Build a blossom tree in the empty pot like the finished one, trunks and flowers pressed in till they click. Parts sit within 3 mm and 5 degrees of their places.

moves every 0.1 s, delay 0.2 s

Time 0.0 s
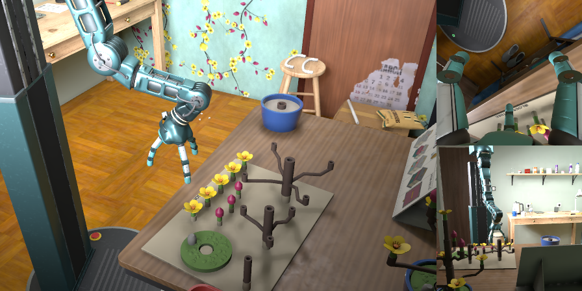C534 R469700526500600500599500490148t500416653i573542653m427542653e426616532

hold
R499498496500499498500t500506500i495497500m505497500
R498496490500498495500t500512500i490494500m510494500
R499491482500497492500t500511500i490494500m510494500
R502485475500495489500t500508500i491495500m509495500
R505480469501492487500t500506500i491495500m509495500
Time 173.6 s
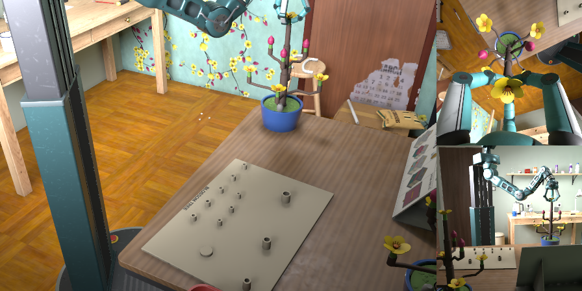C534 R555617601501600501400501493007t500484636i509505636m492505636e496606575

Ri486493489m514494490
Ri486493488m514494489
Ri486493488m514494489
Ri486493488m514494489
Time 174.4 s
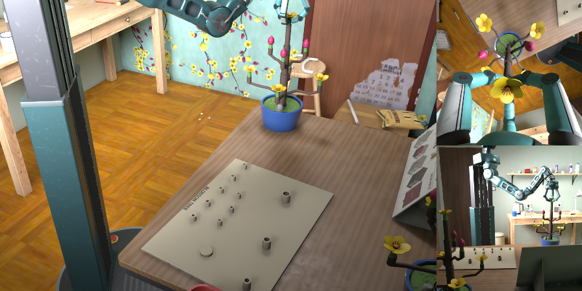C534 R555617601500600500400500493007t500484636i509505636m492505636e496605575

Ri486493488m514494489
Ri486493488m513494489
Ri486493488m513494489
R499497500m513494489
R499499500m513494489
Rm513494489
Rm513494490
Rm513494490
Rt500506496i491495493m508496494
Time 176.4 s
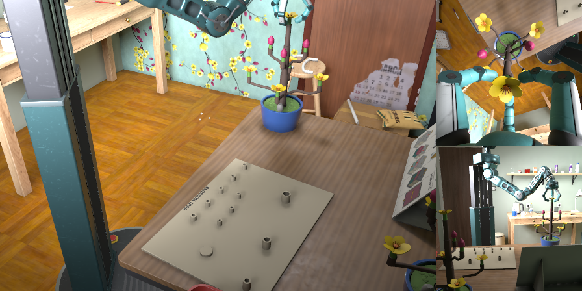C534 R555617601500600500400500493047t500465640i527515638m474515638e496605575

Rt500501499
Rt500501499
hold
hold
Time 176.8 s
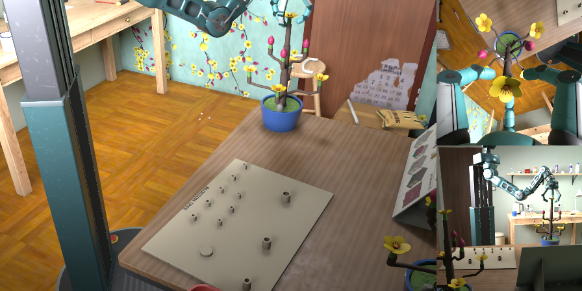C534 R555617601500600500400500493053t500465640i530517639m470517640e496605575

R500492500
R500484500
R500479500
R500476499
R501474494500502500500
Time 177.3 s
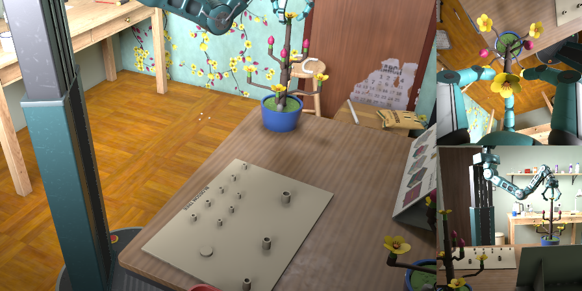C534 R555613601500600500400500493053t500464640i530517639m470517640e498602576

R503475487500505500500
R507482476500506500500
R511491466500507501500
R513499459500508501500
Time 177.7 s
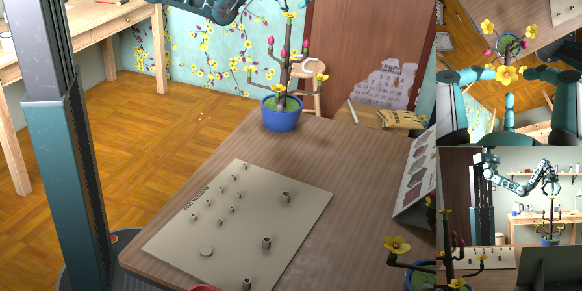C534 R556602597501600500400501497053t500465640i530517639m470517640e502595575

R515505455500509500500
R514510454499509500500
R514512455499508500500
R514514457500508500500
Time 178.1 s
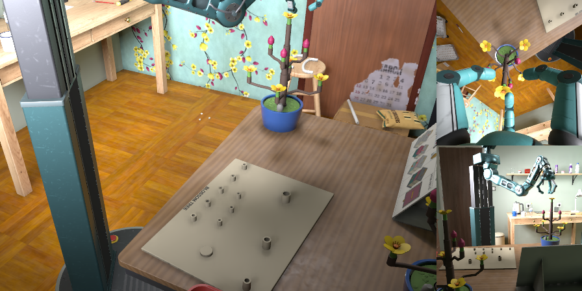C534 R561602579500600500400500510053t500465640i530517639m470517640e506597564

R513517459500509500500
R511520464500508500500
R509520471500506500500
R506518482499505500500
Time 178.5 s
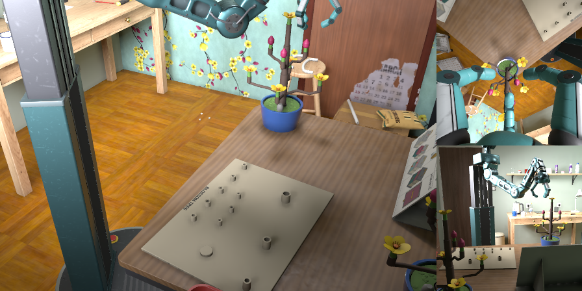C534 R567609560500600500403500522053t500465640i530517639m470517640e507601553

R503515491499504499500
R500509497
hold
hold
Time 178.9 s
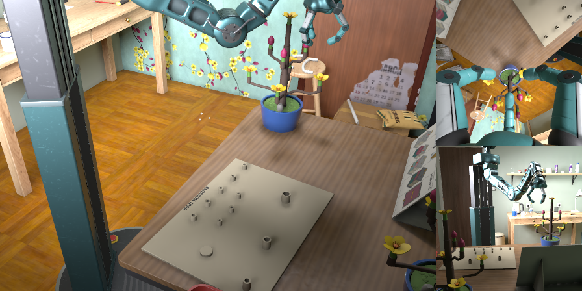C534 R569616553500600500404500529053t500465640i530517639m470517640e506605550

hold
hold
hold
hold
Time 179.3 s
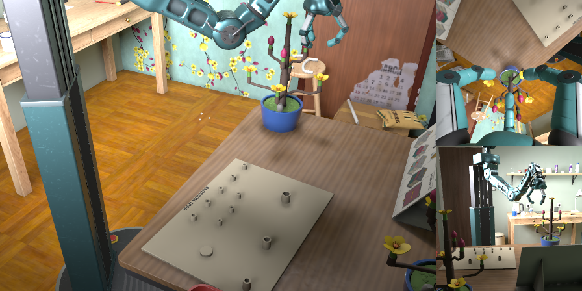C534 R569616553500600500404500529053t500465640i530517639m470517640e506605550

hold
hold
hold
hold
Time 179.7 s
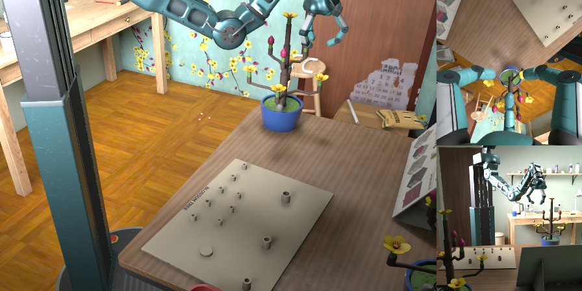C534 R569616553500600500404500529053t500465640i530517639m470517640e506605550

hold
hold
hold
hold
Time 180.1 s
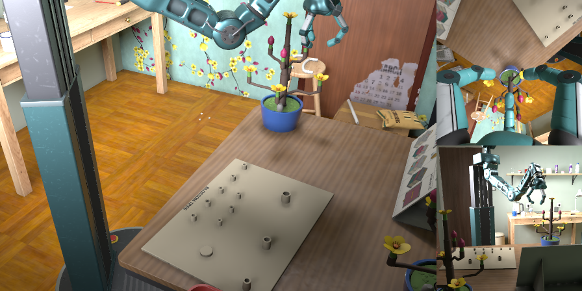C534 R569616553500600500404500529053t500465640i530517639m470517640e506605550

done
